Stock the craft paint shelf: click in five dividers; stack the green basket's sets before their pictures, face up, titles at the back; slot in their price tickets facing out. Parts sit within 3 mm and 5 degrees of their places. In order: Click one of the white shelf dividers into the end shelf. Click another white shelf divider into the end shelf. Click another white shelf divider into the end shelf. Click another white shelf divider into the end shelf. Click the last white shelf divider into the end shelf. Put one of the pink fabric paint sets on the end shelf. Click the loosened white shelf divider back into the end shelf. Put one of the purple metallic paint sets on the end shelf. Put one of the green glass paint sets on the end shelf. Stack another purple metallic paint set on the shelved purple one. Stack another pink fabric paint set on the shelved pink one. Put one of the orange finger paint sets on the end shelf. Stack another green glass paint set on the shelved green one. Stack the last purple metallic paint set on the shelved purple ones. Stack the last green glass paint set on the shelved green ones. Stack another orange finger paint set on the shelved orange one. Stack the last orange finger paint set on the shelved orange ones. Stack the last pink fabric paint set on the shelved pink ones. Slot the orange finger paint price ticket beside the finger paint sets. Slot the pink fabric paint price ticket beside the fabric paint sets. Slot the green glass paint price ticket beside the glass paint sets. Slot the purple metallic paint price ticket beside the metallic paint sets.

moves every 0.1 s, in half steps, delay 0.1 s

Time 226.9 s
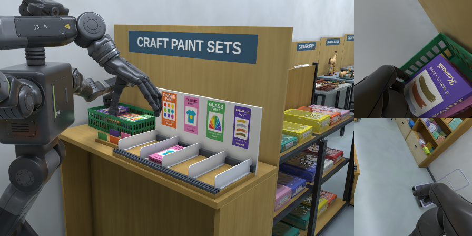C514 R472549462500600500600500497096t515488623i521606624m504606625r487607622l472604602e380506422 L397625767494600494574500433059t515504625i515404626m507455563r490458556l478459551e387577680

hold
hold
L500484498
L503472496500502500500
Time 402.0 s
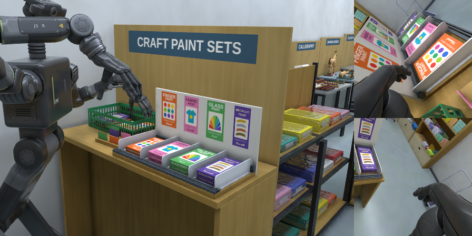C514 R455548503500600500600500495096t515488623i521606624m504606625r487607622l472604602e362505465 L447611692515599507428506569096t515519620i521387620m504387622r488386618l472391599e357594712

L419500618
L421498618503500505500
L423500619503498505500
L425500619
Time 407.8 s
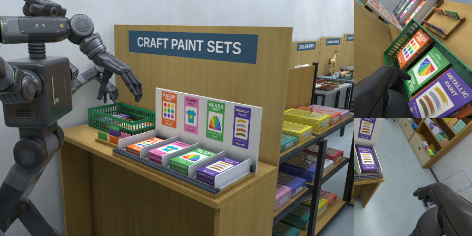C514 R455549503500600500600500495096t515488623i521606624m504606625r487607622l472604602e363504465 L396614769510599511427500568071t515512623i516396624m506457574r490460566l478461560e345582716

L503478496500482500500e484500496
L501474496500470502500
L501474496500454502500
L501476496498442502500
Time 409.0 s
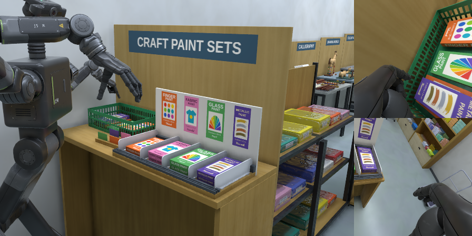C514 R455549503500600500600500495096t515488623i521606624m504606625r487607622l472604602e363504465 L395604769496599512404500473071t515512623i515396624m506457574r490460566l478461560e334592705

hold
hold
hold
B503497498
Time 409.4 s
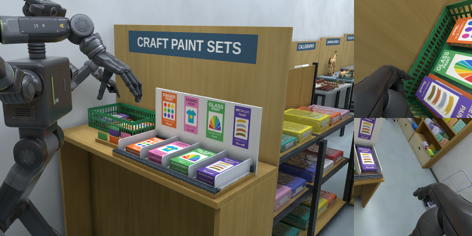C514 R455549503500600500600500495096t515488623i521606624m504606625r487607622l472604602e363504465 L395604769496599512406500466071t515512623i515396624m506457574r490460566l478461560e334593705

B511488493
B521475485
Li500499500 B529465479
B533460477
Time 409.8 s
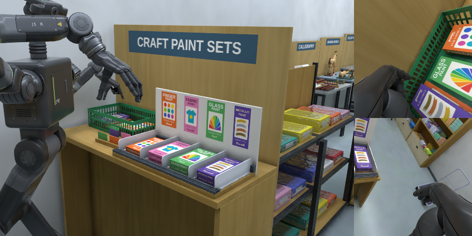C514 R457548495500600499600500492096t515488623i521606624m504606625r487607622l472604602e364504460 L405605762496599511405500469071t515512623i515396624m506457574r490460566l478461560e340593700

B531462479
L496500501500498500500 B525469483
B516482489
L490506515
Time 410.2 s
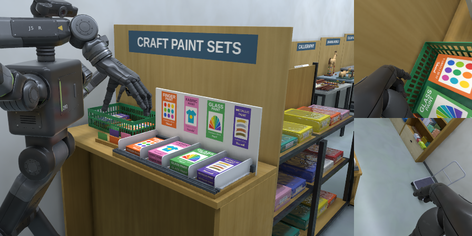C514 R465550470499600501599501486096t515488623i521606624m504606625r487607622l472604602e368505443 L429602740496599513403499475071t515512623i515395624m506457574r490460566l478461560e359593684

hold
hold
hold
hold
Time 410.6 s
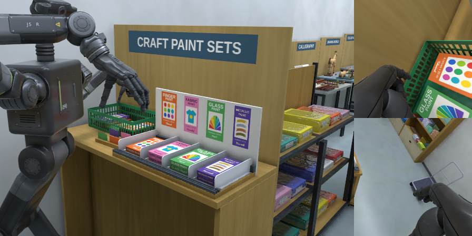C514 R463548473500600499599500486096t515488623i521606624m504606625r487607622l472604602e368504442 L427604743497599512403500475071t515512623i515395624m506457574r490460566l478461560e361593683

hold
hold
hold
hold
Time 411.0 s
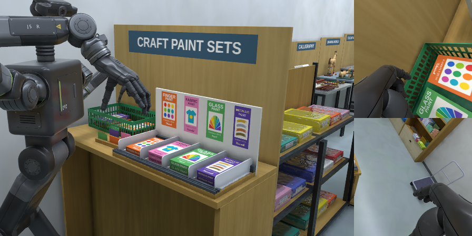C514 R464549471500600500599500486096t515488623i521606624m504606625r487607622l472604602e368504442 L428603741496599512403500475071t515512623i515395624m506457574r490460566l478461560e361593683

hold
hold
hold
hold
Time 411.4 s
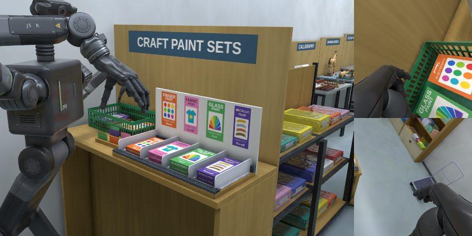C514 R464548472500600500599500486096t515488623i521606624m504606625r487607622l472604602e368504442 L428604742497599512403500475071t515512623i515395624m506457574r490460566l478461560e361593683

hold
hold
hold
hold
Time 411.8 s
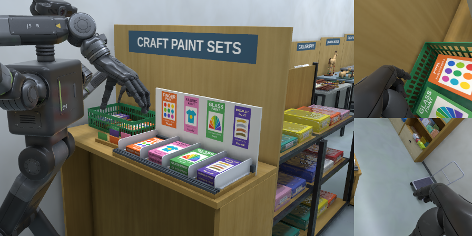C514 R464549472500600500599500486096t515488623i521606624m504606625r487607622l472604602e368504442 L428603742497599512403500475071t515512623i515395624m506457574r490460566l478461560e361593683

hold
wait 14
L502494498500494500500
L500490498500484500500
L500484498500470500500
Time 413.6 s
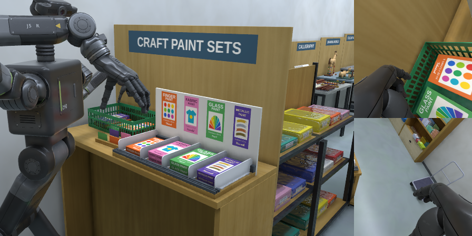C514 R464549472500600500599500486096t515488623i521606624m504606625r487607622l472604602e368504442 L428603742497599512404500474071t515512623i515395624m506457574r490460566l478461560e361593683

L498480498500456500500
L496474497498442500500
L496470499498432500500
L493470505500428500500
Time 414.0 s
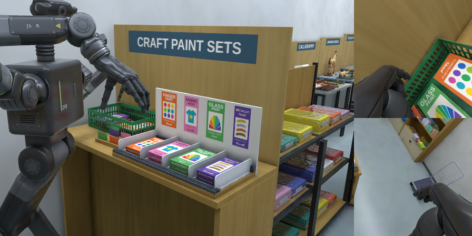C514 R464549472500600500599500486096t515488623i521606624m504606625r487607622l472604602e368504442 L427600742494599510415500448071t515512623i515395624m506457574r490460566l478461560e361593683

L490476513500426500500
L485488524498426498500
L481500534498426498500
L474512545500426500500
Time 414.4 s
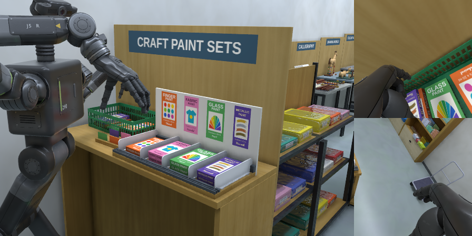C514 R464549472500600500599500486096t515488623i521606624m504606625r487607622l472604602e368504442 L425596744491599505450500413071t515512623i515395624m506457574r490460566l478461560e364592685

L471518553500426500500
L462522555500428500500e520488515
L458524553500428498500e520486515
L449530548502428500500
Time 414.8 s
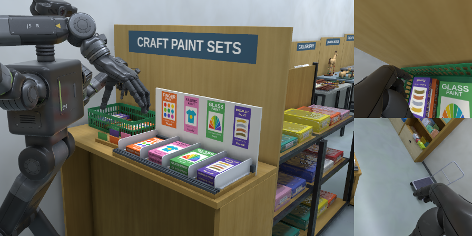C514 R464549472500600500599500486096t515488623i521606624m504606625r487607622l472604602e368504442 L418599754491600499499499400071t515512623i515395624m506457574r490460566l478461560e369590688

L443532545502426500500
L440534542502428500500
L442536539502432498500
L452536530502444500500
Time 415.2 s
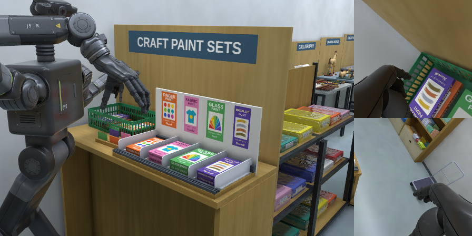C514 R464549472500600500599500486096t515488623i521606624m504606625r487607622l472604602e368504442 L407606764493600495548499412071t515512623i515395624m506457574r490460566l478461560e374589690

L463534523502458500500
L478526513502474500500
L489518505502486500500
hold
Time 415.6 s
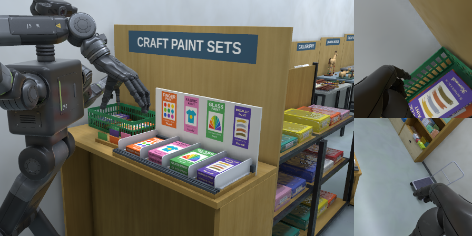C514 R464549472500600500599500486096t515488623i521606624m504606625r487607622l472604602e368504442 L399613769495600494572499431071t515512623i515395624m506457574r490460566l478461560e378588691

hold
L502498498
hold
hold
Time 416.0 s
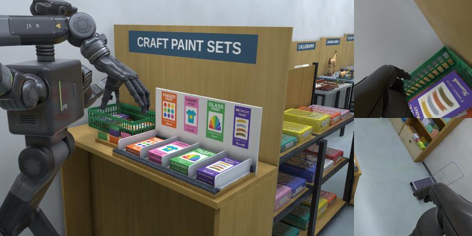C514 R464549472500600500599500486096t515488623i521606624m504606625r487607622l472604602e368504442 L398614769495600494574500433071t515512623i515395624m506457574r490460566l478461560e378589691

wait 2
L502512498e494500499
L502532498
L500560498
L502578498
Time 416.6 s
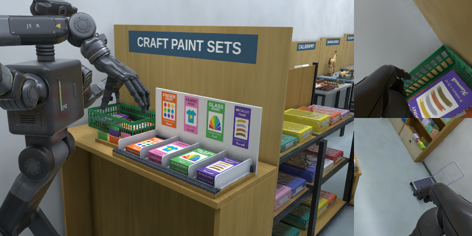C514 R464549472500600500599500486096t515488623i521606624m504606625r487607622l472604602e368504442 L399617769495600494574500433071t515512623i515395624m506457574r490460566l478461560e378589691

L502578498
L502562498
L501546496
L503532496
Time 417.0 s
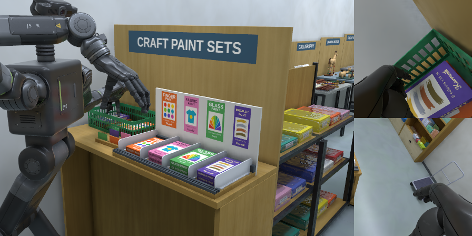C514 R464548472500600500599500486096t515488623i521606624m504606625r487607622l472604602e368504442 L399632770495600494574500433071t515512623i515395624m506457574r490460566l478461560e379594688

L502522498
L500514498
L500506498
hold
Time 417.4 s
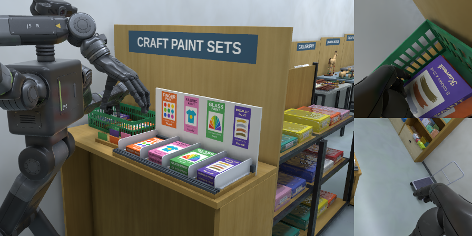C514 R464549472500600500599500486096t515488623i521606624m504606625r487607622l472604602e368504442 L399638769495600494574500433071t515512623i515395624m506457574r490460566l478461560e379596687

hold
hold
hold
hold
L502496498
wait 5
Lt500492501i499508501
Lt500491501i499509501
Lt500492501i500509501
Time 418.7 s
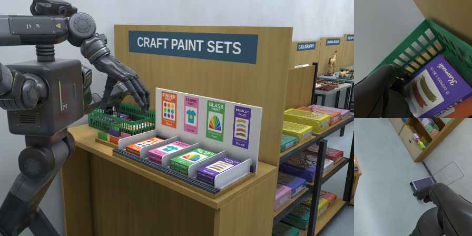C514 R464549472500600500599500486096t515488623i521606624m504606625r487607622l472604602e368504442 L399638769495600494574500433065t515508624i515399625m506457574r490460566l478461560e379596687

Li500501500
Lt500493502i500508502r500500499l501499499
Lt500486502i500514502m500500497r500500497l501500497
Lt501482502i501519502
Lm501500497r500500497l501500497
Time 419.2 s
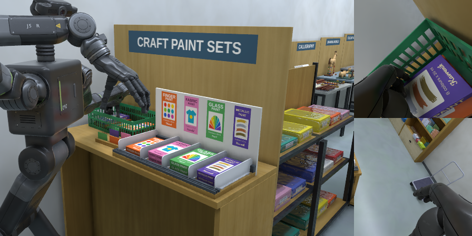C514 R464549472500600500599500486096t515488623i521606624m504606625r487607622l472604602e368504442 L399638769495600494574500433059t515504625i515403625m506457573r490460564l479461558e379596687

L502496498m501500497r500500497l501499497
Lm500500497
Lt500483501m500500497r500500497l500500498
Lm500500497r500500497l500500498
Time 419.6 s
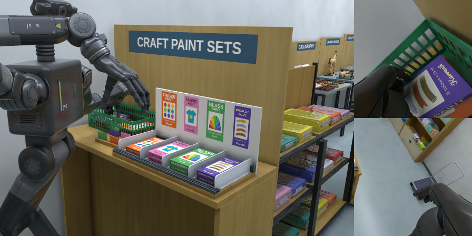C514 R464549472500600500599500486096t515488623i521606624m504606625r487607622l472604602e368504442 L399638769495600494574500433058t515503625i515404625m506457569r490460561l479460555e379596687

hold
L501492496m500500497r500499497l500499498
L501486496
L500480498
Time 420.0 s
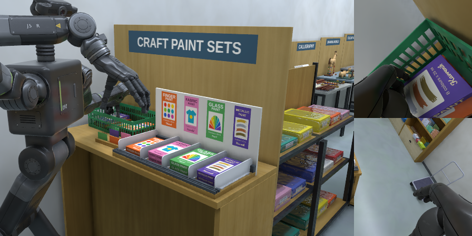C514 R464549472500600500599500486096t515488623i521606624m504606625r487607622l472604602e368504442 L399638769495600494574500433058t515503624i515404625m507457565r490459558l479460553e379596687

L502474498m500499498r500499499l500499499
L502472498
L502478498
L502486498m500499499r499499499l500499499
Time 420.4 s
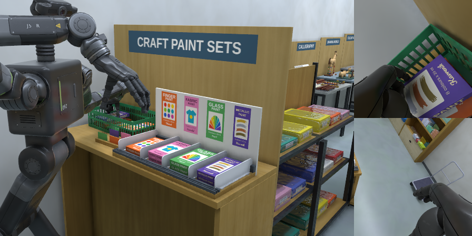C514 R464548472500600500599500486096t515488623i521606624m504606625r487607622l472604602e368504442 L398634769495600494574500433058t515503624i515404625m506456563r490458557l478459552e379595687

hold
hold
L502494498
L502484498e493490505
L502470498
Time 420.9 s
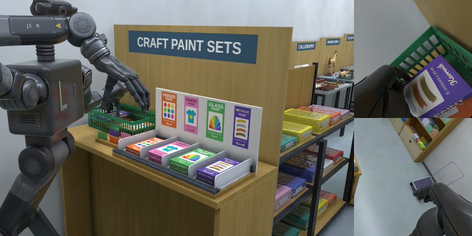C514 R464549472500600500599500486096t515488623i521606624m504606625r487607622l472604602e368504442 L399633769495600494574500433059t515503624i515404625m506455563r490458556l478458551e379595688

L500444498
L503424496500502502500
L506410489500508502500
L509410479500516500500
